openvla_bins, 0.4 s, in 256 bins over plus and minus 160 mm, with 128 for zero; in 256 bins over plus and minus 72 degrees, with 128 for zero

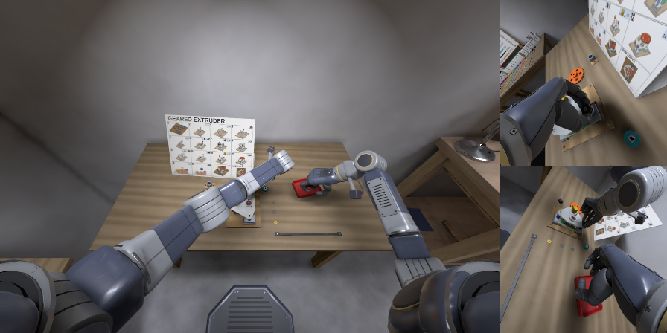R 249 105 703, -1 64 77, -94 -26 21, 11, tips 17 28 106, 17 66 108, 7 44 74, -10 40 66, -22 39 60. L -3 107 777, 0 64 77, 100 -1 0, 17, tips 14 -29 124, 24 -62 125, 6 -61 124, -10 -43 56, -22 -42 51. Base. Head 0 50. Camera 734, 0 -64 -77

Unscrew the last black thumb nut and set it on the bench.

128 128 128 128 128 128 30 128 128 128 128 128 128 128 128 128 128 128 128 128 128 128 128 128 127 128 138 140 59 125 138 130 129 121 130 128 123 129 128 128 128 128 128 128 128 128 128 128 128
